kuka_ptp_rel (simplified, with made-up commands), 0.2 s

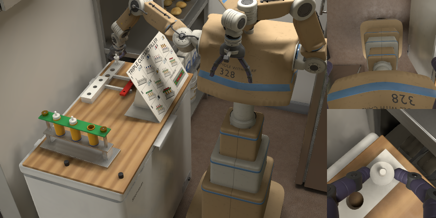R joints 49 124 -127 82 -26 -3 -75, -221 -783 77, -40 -38 -83, -70 72 0, 28, tips 0 -22 146, 0 23 147. L joints 167 -14 -126 77 -28 83 -63, 284 -10 434, 0 0 -100, 0 -100 0, 126, tips 0 75 146, 0 -74 147. Torso joints 541. Base. Camera 1638 288 1390, -72 -31 -63, -36 93 -5

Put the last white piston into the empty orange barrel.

R: GRIP(10.7)
R: SET_thumb({thumb_x 0.0, thumb_y 8.7, thumb_z -4.1})
R: SET_index({index_x 0.0, index_y -14.8, index_z -6.2})
